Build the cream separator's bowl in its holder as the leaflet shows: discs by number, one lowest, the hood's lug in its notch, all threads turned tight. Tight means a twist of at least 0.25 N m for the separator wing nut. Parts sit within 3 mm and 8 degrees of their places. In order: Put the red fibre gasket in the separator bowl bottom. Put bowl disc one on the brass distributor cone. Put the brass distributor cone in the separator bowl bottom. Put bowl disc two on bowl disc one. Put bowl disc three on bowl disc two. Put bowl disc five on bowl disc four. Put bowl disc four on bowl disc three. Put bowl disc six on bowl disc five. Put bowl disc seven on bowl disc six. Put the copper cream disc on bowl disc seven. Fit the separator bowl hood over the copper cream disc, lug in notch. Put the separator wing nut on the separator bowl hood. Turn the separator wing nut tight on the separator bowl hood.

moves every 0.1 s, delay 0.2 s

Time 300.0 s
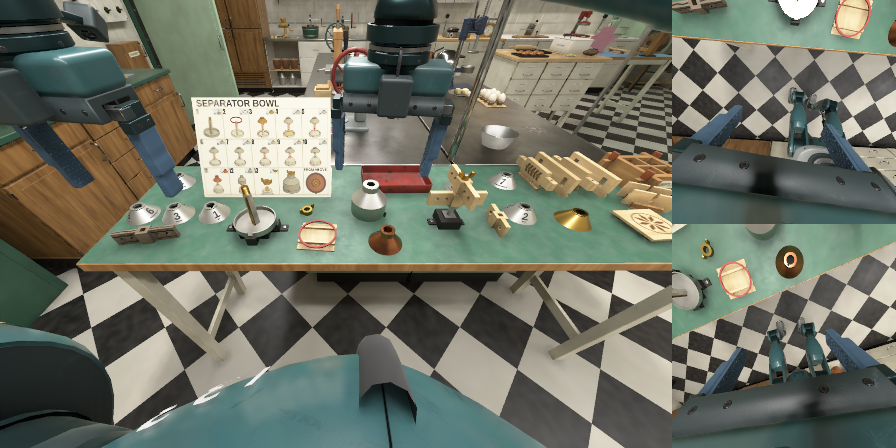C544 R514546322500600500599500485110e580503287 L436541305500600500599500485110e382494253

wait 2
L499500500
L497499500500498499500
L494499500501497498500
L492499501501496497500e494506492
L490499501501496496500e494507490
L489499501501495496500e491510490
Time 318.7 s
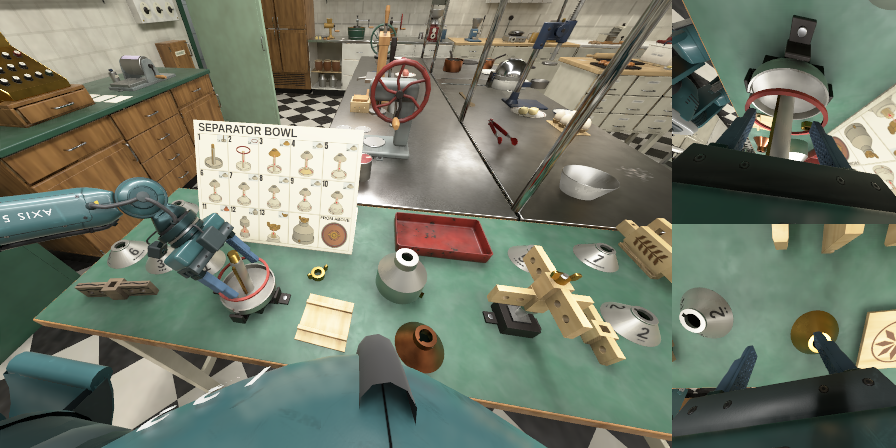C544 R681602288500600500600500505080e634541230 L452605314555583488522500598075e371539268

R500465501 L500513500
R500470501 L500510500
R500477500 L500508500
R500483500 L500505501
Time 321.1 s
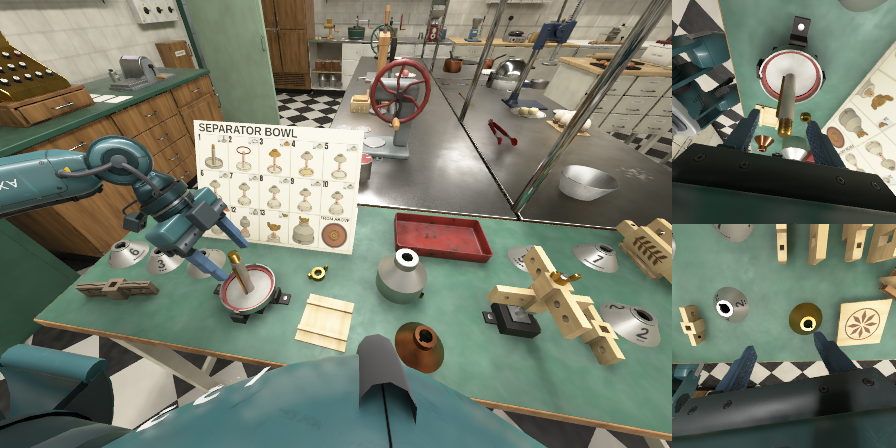C544 R681579288500600500600500505080e633535231 L450588314539592492521500598065e371537269

L494488502505499522500
L497493501502500511500
hold
L500500500500500501500
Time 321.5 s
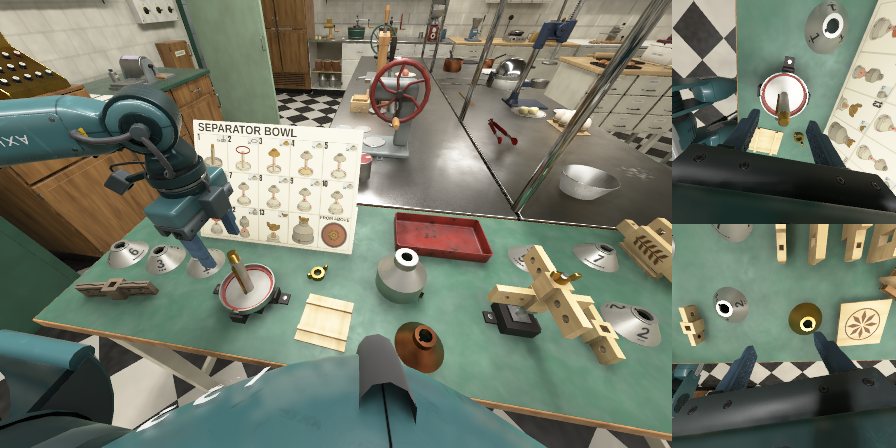C544 R681579288500600500600500505080e633535231 L447580314502600500521499598065e378525280

hold
hold
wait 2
B502498500
B510493500
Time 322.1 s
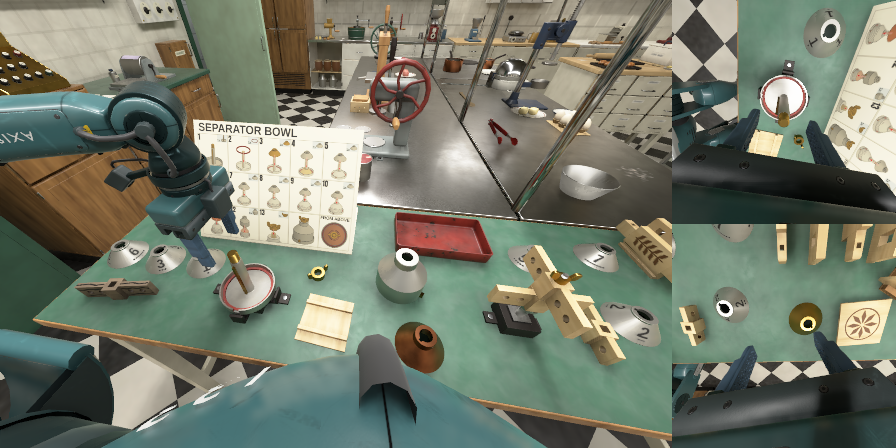C544 R681579288500600500600500505080e633535231 L447580315500600500521500598065e380523282

B517488500
B516489500
hold
hold
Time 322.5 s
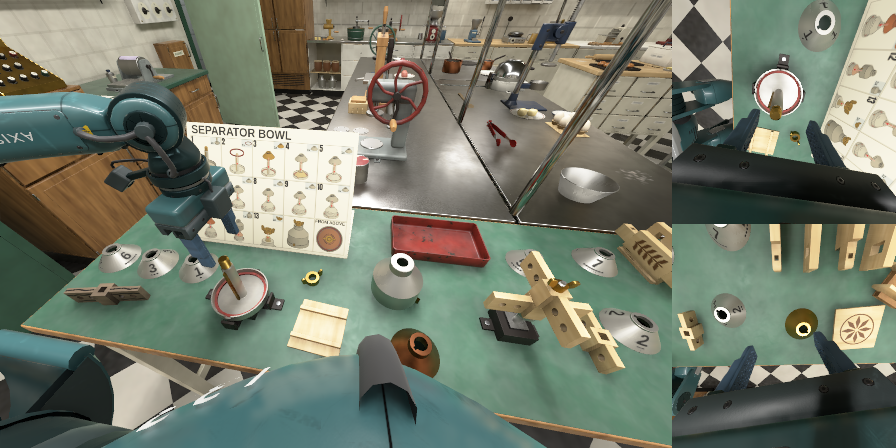C544 R681579288500600500600500505080e632535230 L447580314500600500521500598065e379523281

hold
hold
L501500501
hold
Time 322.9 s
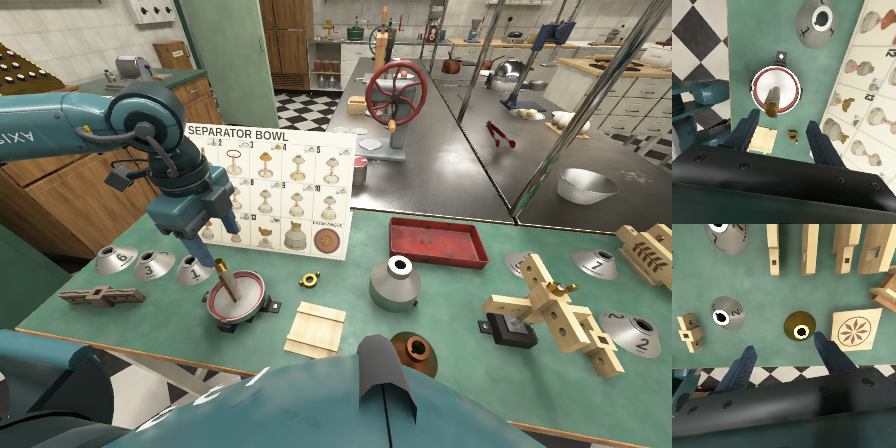C544 R681579288500600500600500505080e634535231 L448580315500600500521500598065e380523282

hold
hold
hold
R504504496 L494501503500500500515
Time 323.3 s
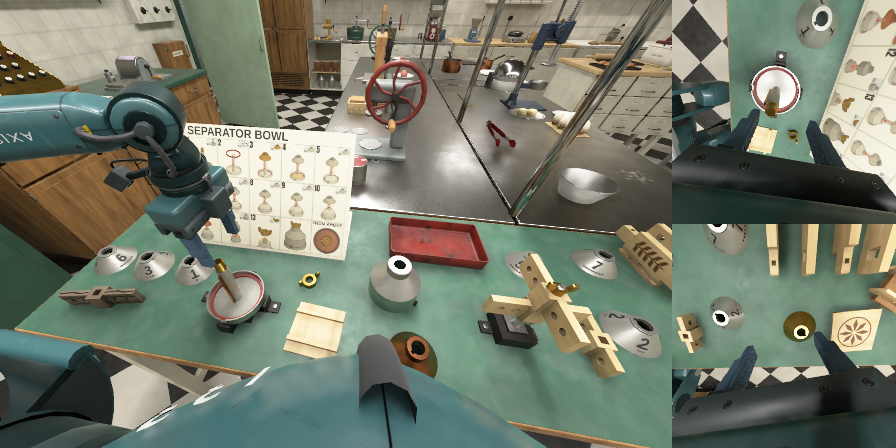C544 R681579288500600500600500505080e633535231 L447580314500600500521500598065e380523282

R508508491 L487502506
R512516485 L478504510
R515525482 L470506515
R515535482 L463508519
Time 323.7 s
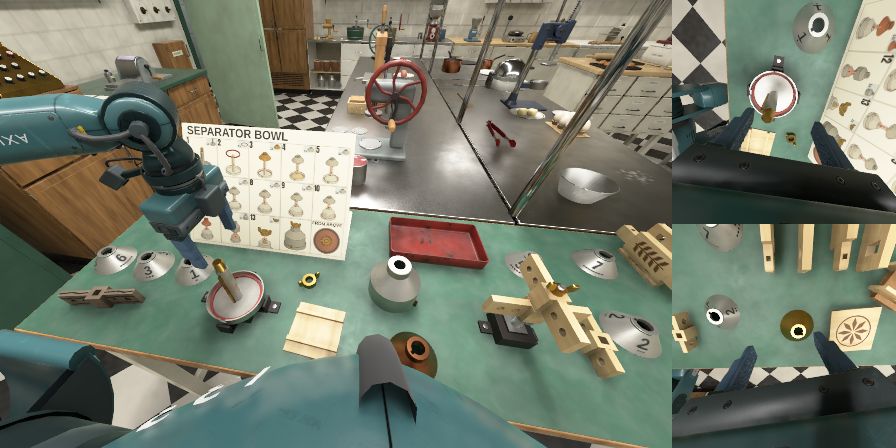C544 R684581285500600500600500505080e633536230 L444580316500600500521500598080e378525280

R512540486 L458510521
R508538490 L458515520
R505534494 L460522519501500500500
R502527497 L466529517
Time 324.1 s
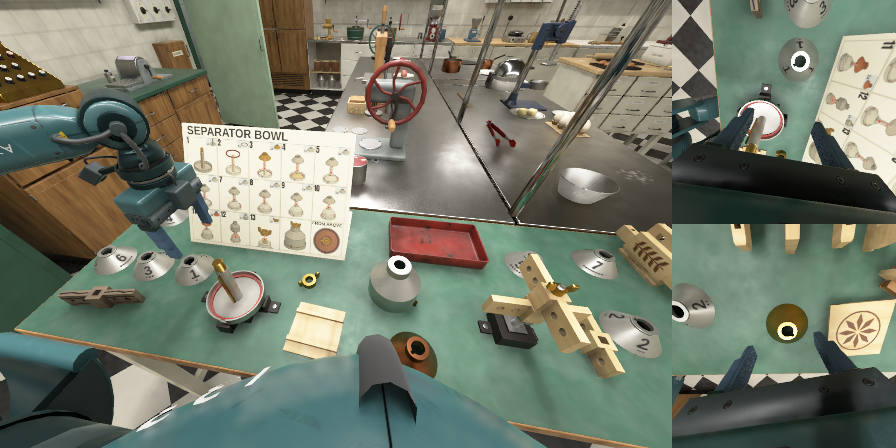C544 R690597278500600500600501505080e634539228 L426585324500600499521501598080e373531273

R501520499 L473534513
R501513500 L483534509
R500508500 L490531506
L495526503e502500503
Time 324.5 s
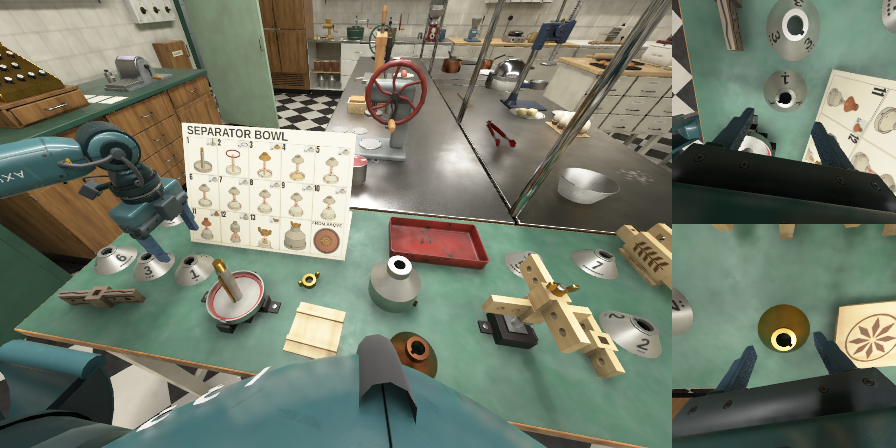C544 R691608277500600500600500505080e634542229 L413598330500600500521500598080e371536268

L498520501
L500512501
L500507500
hold
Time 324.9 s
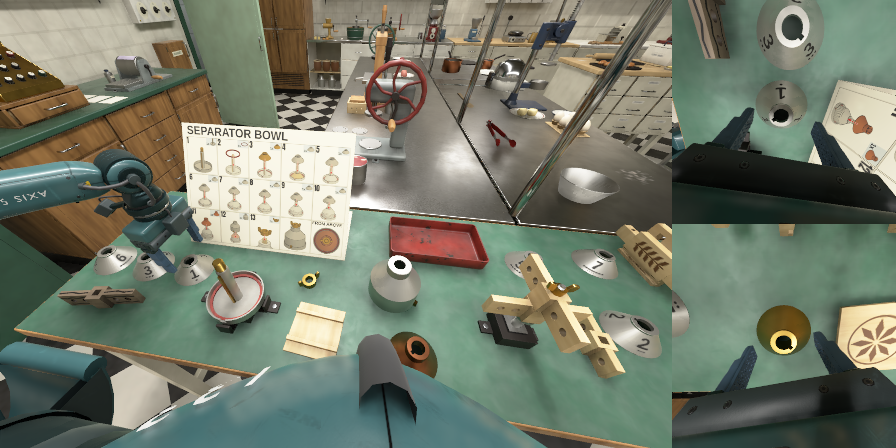C544 R691609277500600500600500505080e634542229 L410608331500600500522500598080e371537269

L500501500
hold
hold
hold
R500506500500500500460 L500506497500500500460
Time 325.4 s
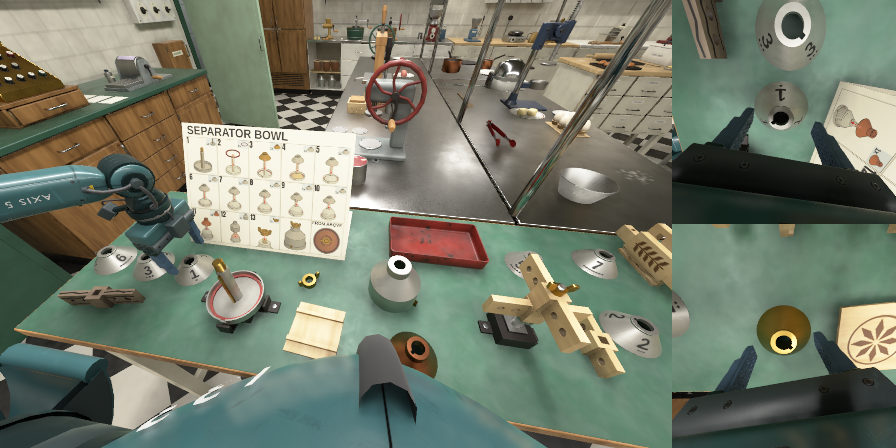C544 R691609277500600500600500505080e634542229 L410610331500600500521500598080e371537270

R500511500500500500460 L500512496500500500460
R500508501500500500460 L500510497500500500460
R500503501500500500460 L500504499500500500460
R500501500500500500460 L500500499500500500460
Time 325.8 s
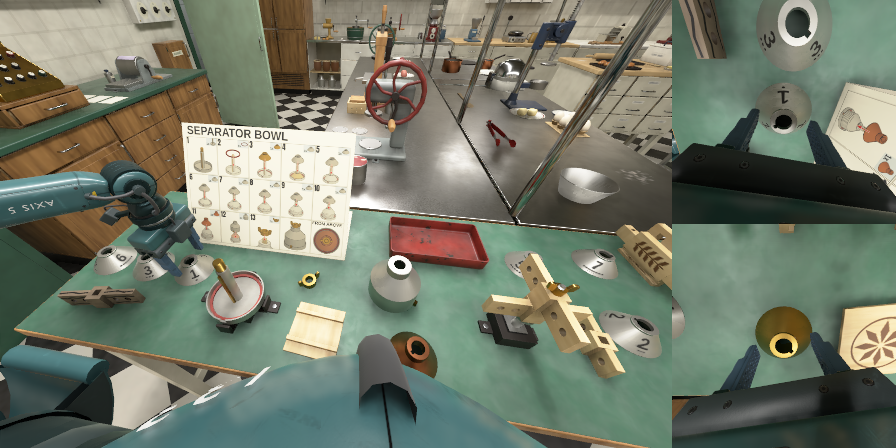C544 R691612277500600500600500505067e634543230 L410613330500600500522500598062e371538269

R500500499500500500460 L500500500500499500460
R500500500500500500460 L500501500500499500490
R500500500500500500490 L500503500500500500490
R500500500500500500490 L500502500500500500490
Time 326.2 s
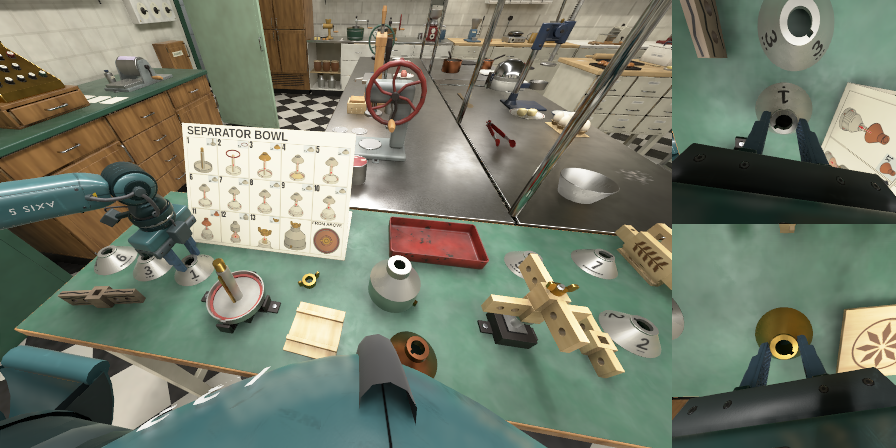C544 R691613278500600500600500505038e634543230 L410613330500600500521500598037e371538270

R500499500500500500490 L500501500500500500490
R500494500 L500496500
R500487500 L500488500
R500477501 L499475500
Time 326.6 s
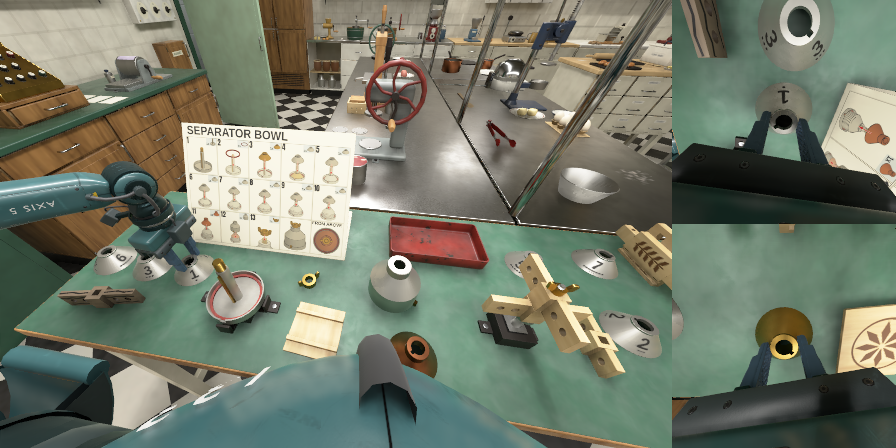C544 R690612277500600500600500505037e633543230 L410612330500600500521500598037e371538269

R500468501 L499464499
R500460500 L501457499500501500500
R500455500 L504453499
R500455501 L507452498
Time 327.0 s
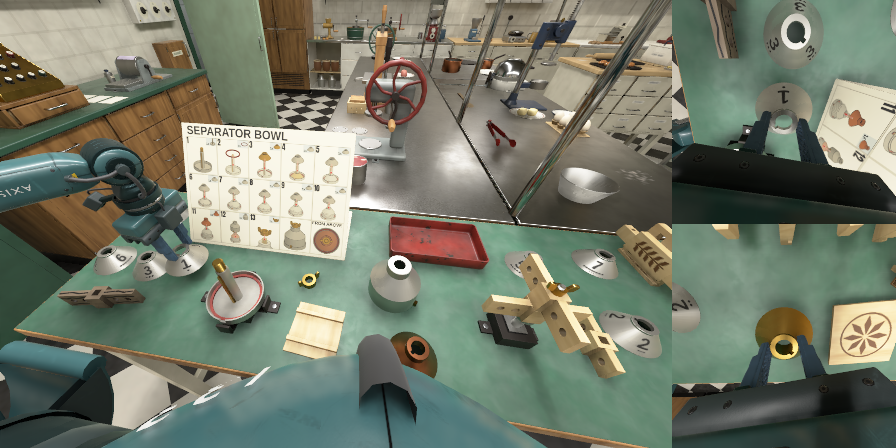C544 R691601277500600500600500505037e634541228 L410600330500600500521500598037e370537267

R500458501e498488505 L511456496
R500463500 L515463495
R500469500 L517471494
R500476501 L516479494e505487507
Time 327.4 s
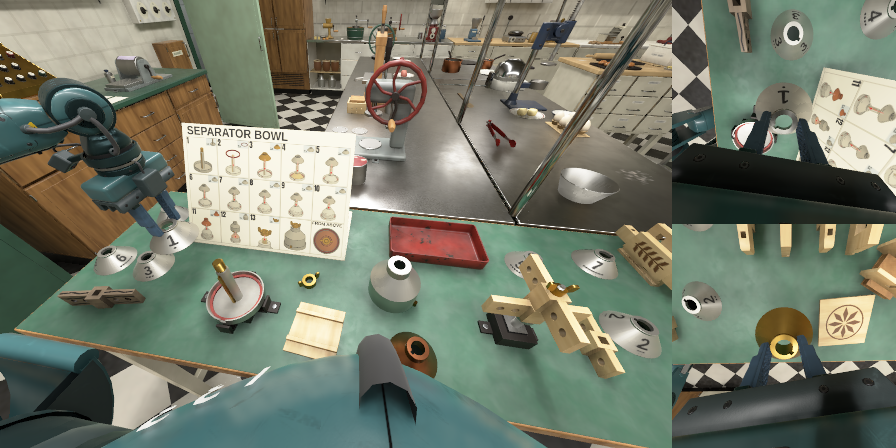C544 R691582277500600500600500505037e634537229 L414580329500600500521500598037e370534267

R500481501 L514486495e504488505
R500488500 L510492497e503496505
R500493500 L506497498e502500504
L503499499e501498501
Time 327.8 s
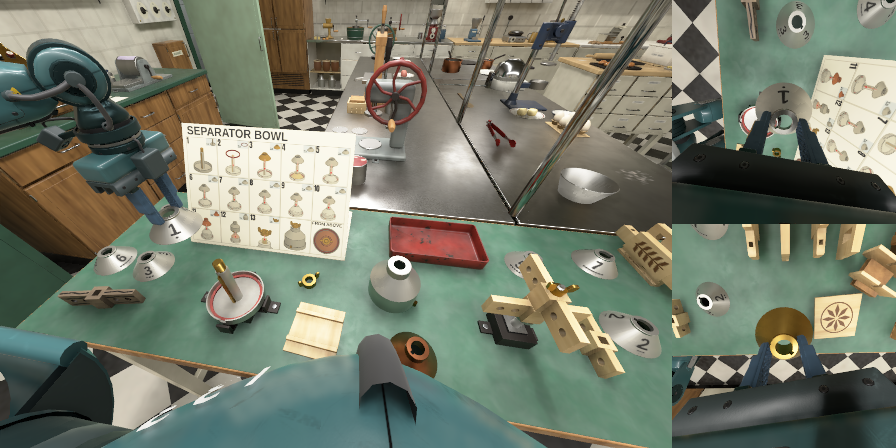C544 R691572278500600500600500505037e633534231 L421571327500600500521500598037e372529270

hold
hold
hold
hold
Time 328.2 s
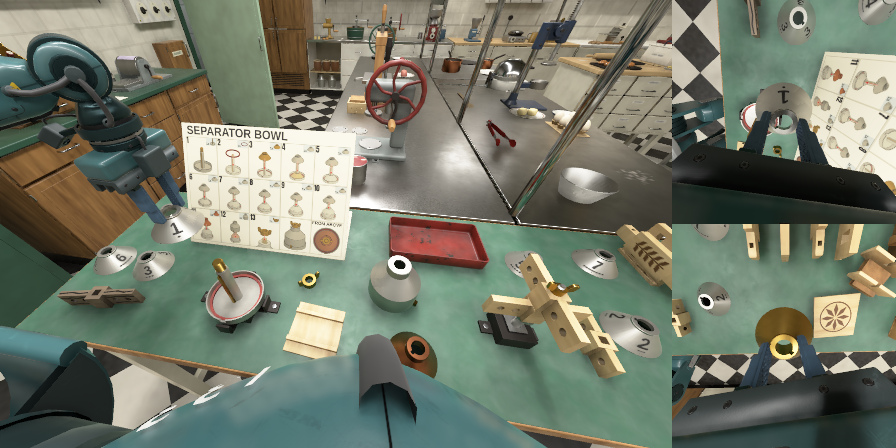C544 R691571277500600500600500505037e633533232 L422571326500600500521500598037e373528271

B500504500
B501511500
R498498500 B502519500
B502525500
B502529500
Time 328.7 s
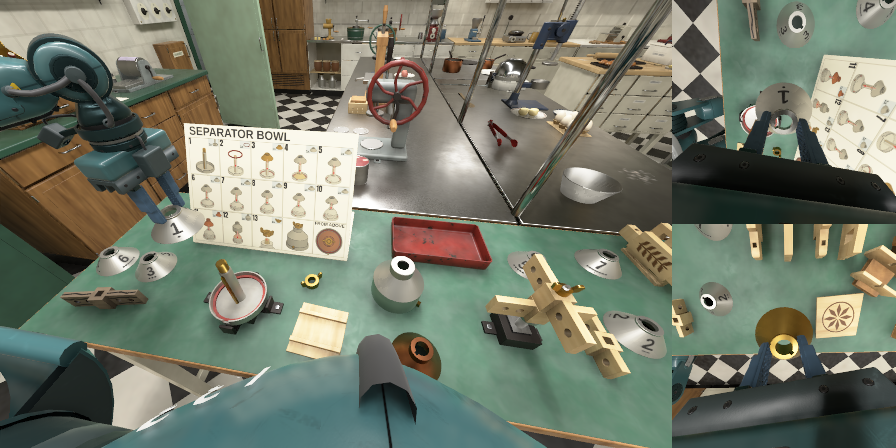C544 R691571278499600500600501505037e634533232 L422571326500600500521500598037e373528271

B502531500
B502532500
B502530500
B502526500
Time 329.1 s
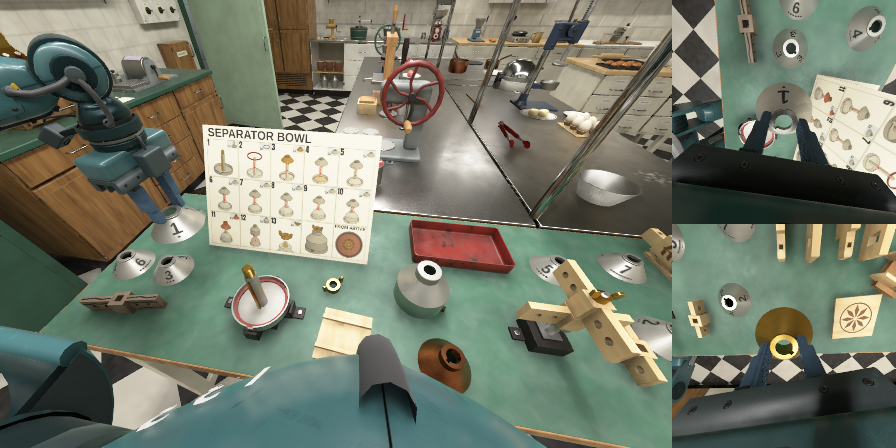C544 R690571277500600500600500505037e635533231 L422571326500600500521500598037e374528271

B502520500
B501513500
hold
hold
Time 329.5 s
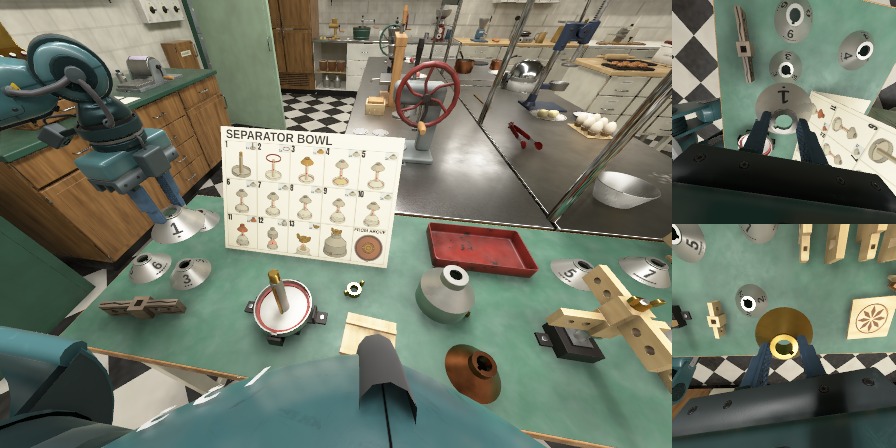C544 R691571277500600500600500505037e634533231 L422571326500600500521500598037e374528271

hold
hold
hold
R493497502 L494500502500506500500
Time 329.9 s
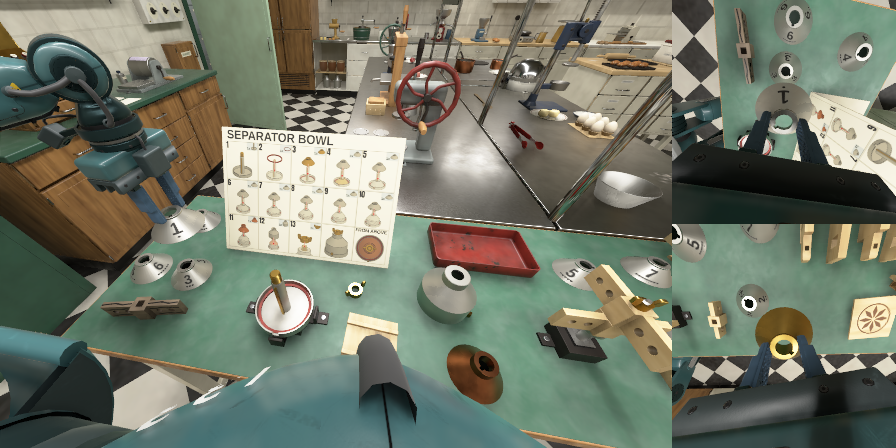C544 R690571277500600500600500505037e633533232 L422571326500600500521500598037e372528271

R486495505500501500500 L489500503500514500500
R475492510500503500500 L483500505500524500500
R465490514500504500500 L479500507501531500500
R458488516500504500500 L480500507501534501500
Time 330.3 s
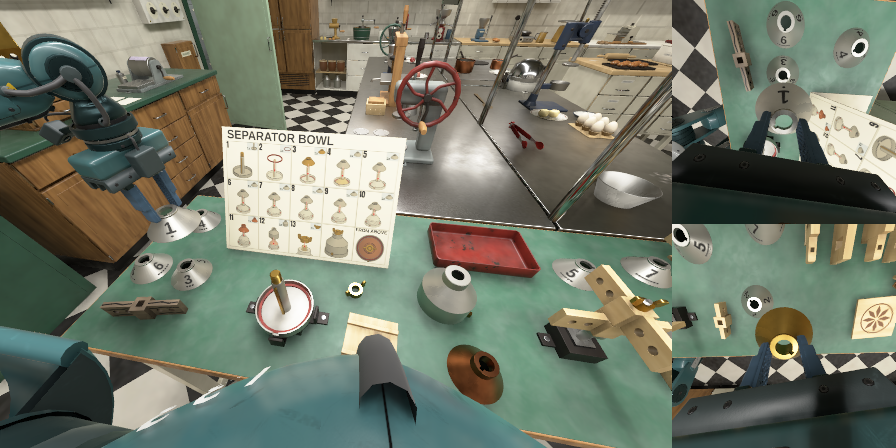C544 R686570279500600500600500504037e633534229 L419571327500600500536500593037e372529270

R453487517500505501500 L484500505501533501500
R451488518500506501500 L490500503500522500500
R450489517500506501500 L494500502500510500500
R449489516500506501500
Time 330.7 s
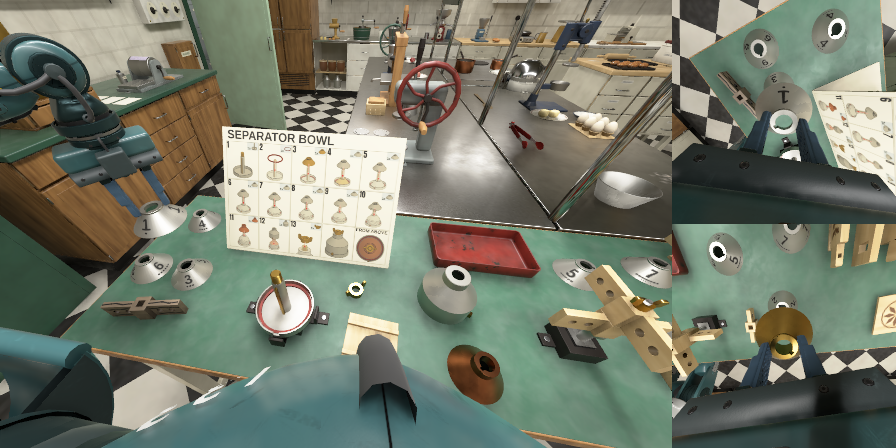C544 R667565286500600500600500497037e634536224 L411571330500600500575500566037e371531268

R449490516500507500500 L499499500500501500500
R449491515500507500500
R449491514500506501500 L500500500
R449492514500506501500e499493511
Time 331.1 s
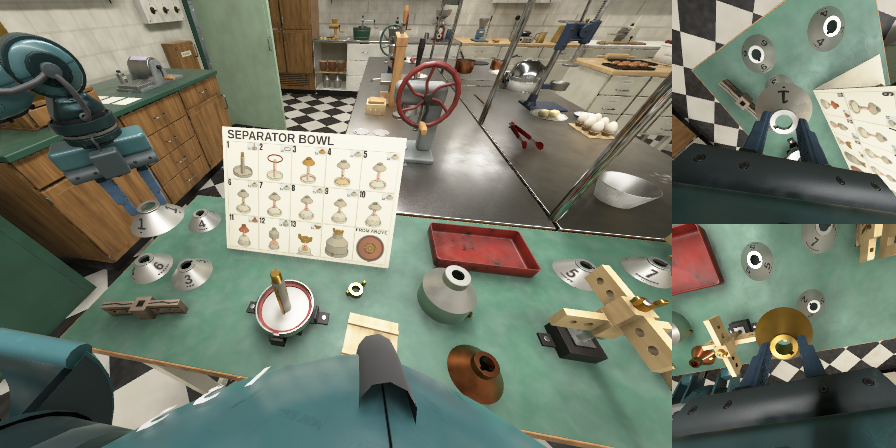C544 R645561293501600500599499487037e634536224 L410571330500600500578500562037e371532268

R448493513500506501500e498489514
R447494512500506501500
R447494511500506500500
R447495511500506500500
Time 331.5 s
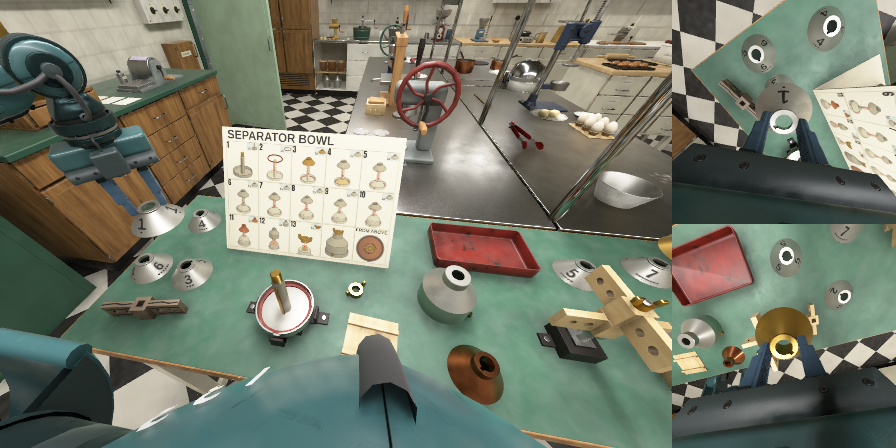C544 R623558298500600500598500478037e633533229 L411571330500600500578500562037e371531268

R447497510500506501500
R447498509500506501500
R447498508500506501500
R446499507500506501500e489485529
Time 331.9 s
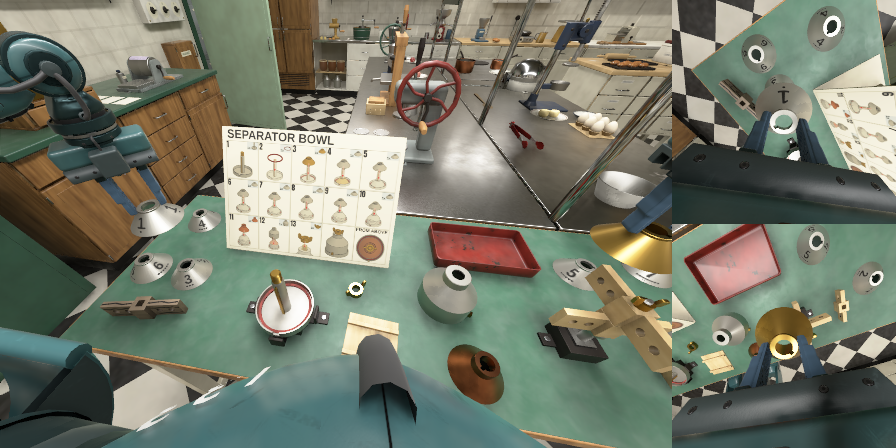C544 R600556302500600500595499469037e632529238 L411571330500600500578500562037e371532268

R446499507500506500500e487483530
R447500506500506500500e484483531
R447501505500506501500
R447502505501506501500
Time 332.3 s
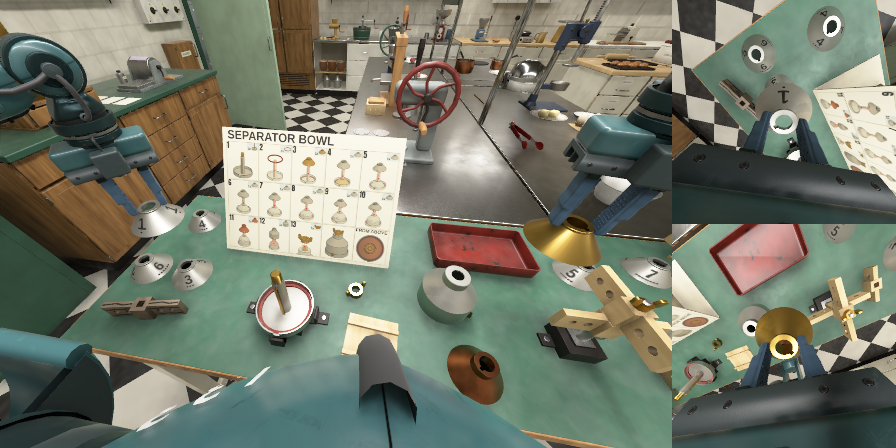C544 R573556305501600500591499459037e625521254 L411571330500600500578500562037e371532268

R446503504501506500500
R446503503500506500500
R447504502500506501500e468486532
R447505502500506501500e466487530
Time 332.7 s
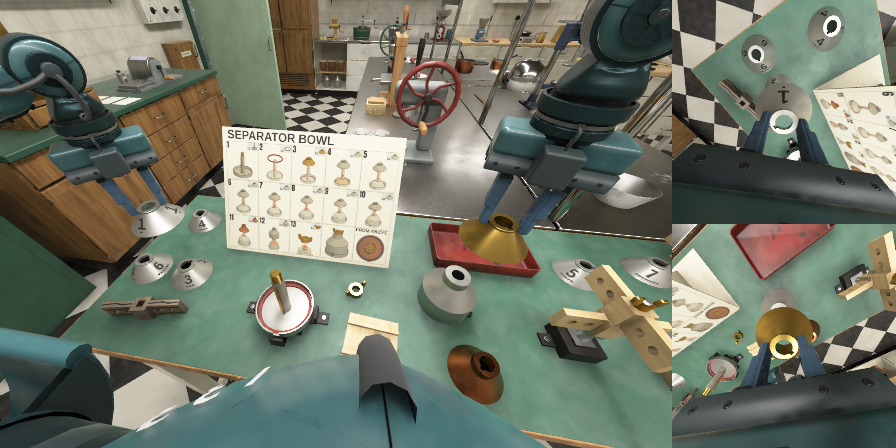C544 R553558307501600500588499452037e617517265 L411571330500600500578500562037e371532268

R447506501500506501500e463488529
R447507500500507500500
R448507500501507500500
R447508499501506501500
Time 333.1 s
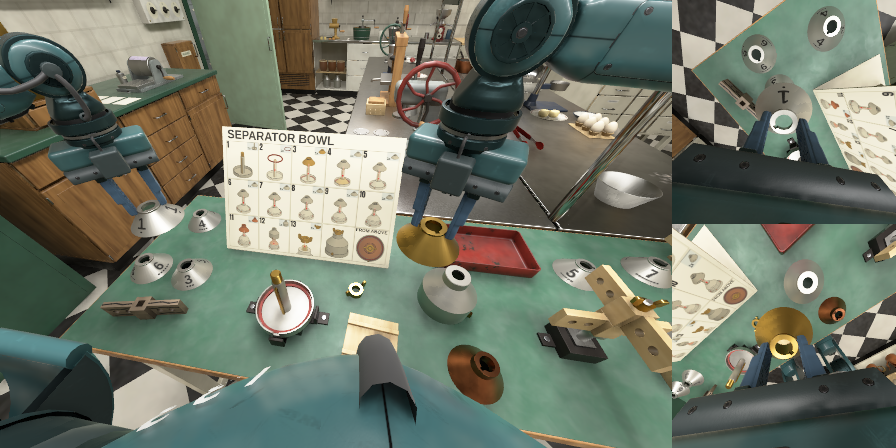C544 R530560307500600500583500444037e602511279 L411571330500600500578500562037e371532268

R447509499500506501500
R448510498500506500500
R448511497500506500500e452496513
R450511497501505501500
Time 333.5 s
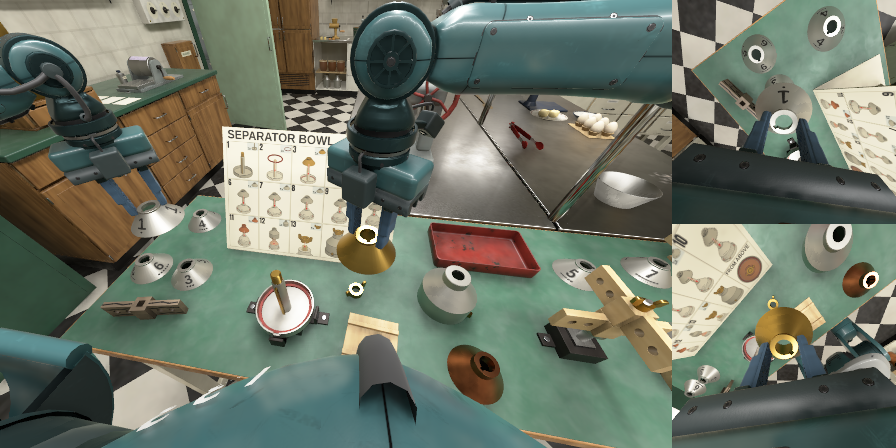C544 R506565306500600500577499436037e583509289 L411571330500600500578500562037e371532268

R451510497501505501500
R456510496500505501500
R463508497500504500500
R471506498
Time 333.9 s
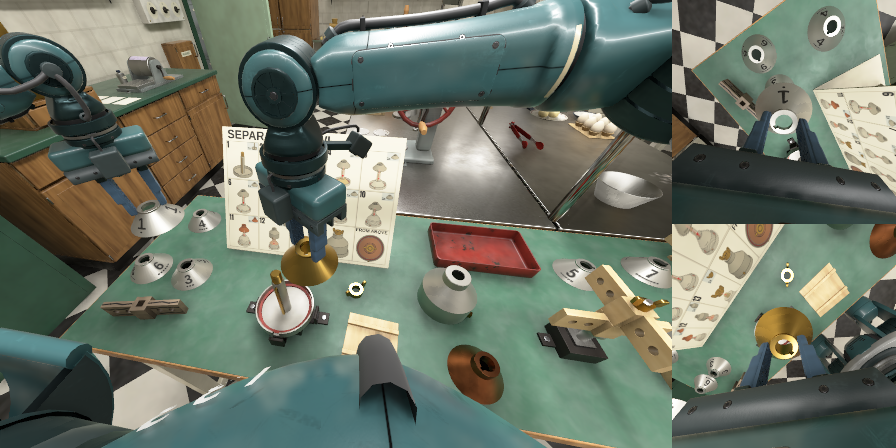C544 R485570304500600500571500430037e562509294 L411571330500600500578500562037e371532268

R478505499
R486503499
R492501499
hold
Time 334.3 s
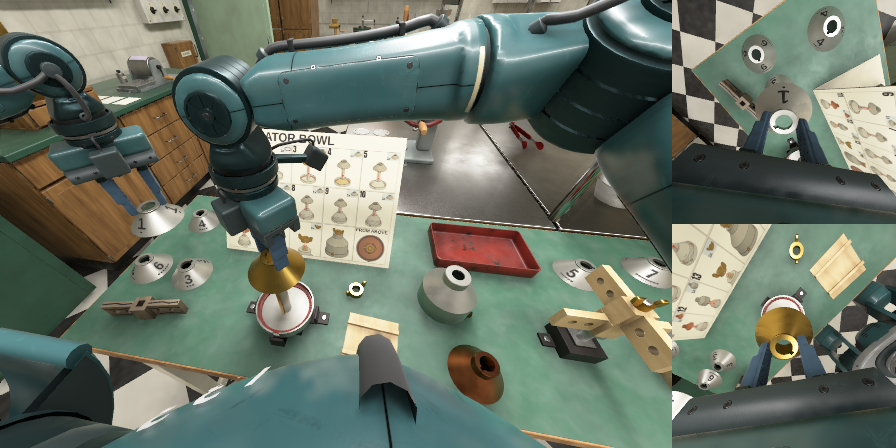C544 R473573303501600500569499428037e548511295 L411571330500600500578500562037e371532268

R499500500
hold
hold
hold
hold
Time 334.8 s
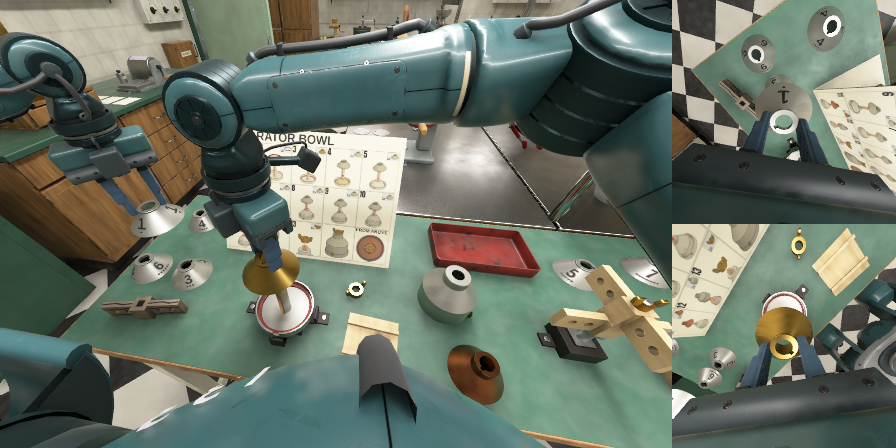C544 R471573302500600500570500428037e546511295 L411571330500600500578500562037e371532268

hold
R501499500
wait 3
R502506500
R503514500e503502501
R503521500500501501500
